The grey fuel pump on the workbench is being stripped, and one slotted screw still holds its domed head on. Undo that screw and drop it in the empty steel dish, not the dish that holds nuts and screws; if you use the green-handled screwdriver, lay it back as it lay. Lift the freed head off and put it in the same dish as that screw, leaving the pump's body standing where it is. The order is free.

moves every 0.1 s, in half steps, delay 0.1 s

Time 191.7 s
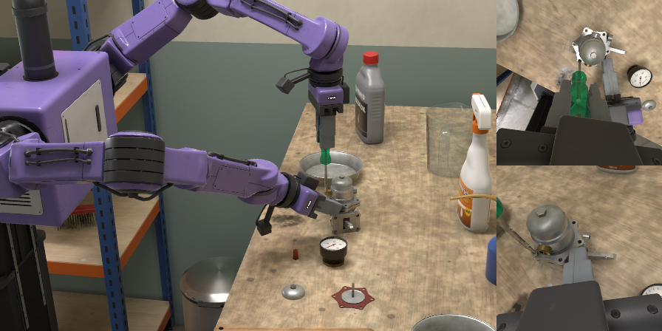C525 R538704625573553542550499414000e452636543 L533673638500600500528500404023e470606691

L505504498500350500500
L504504500500350500500
L504504500500350500500e476482459
L504504500500358500500
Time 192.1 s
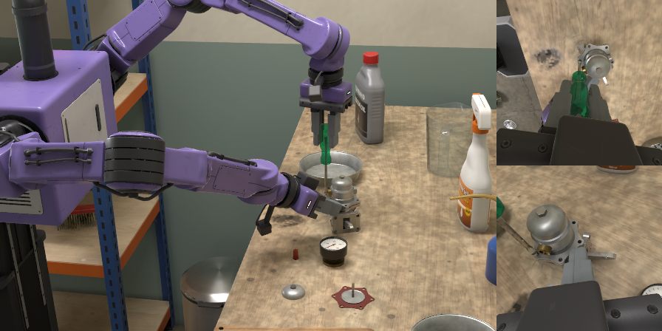C525 R538704625573553542550499414000e452636543 L533673638500600500593500463023e466601685

L504504500500400500500
hold
hold
L504504500502498501500
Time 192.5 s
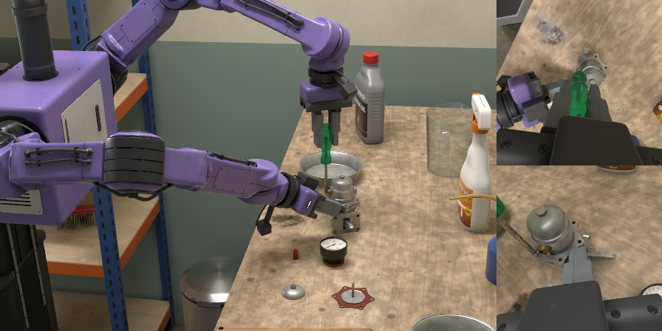C525 R538704625573553542550499414000e452636543 L533673638500600499596500527023e463599679

hold
hold
hold
L503498499
L503492499500510500500
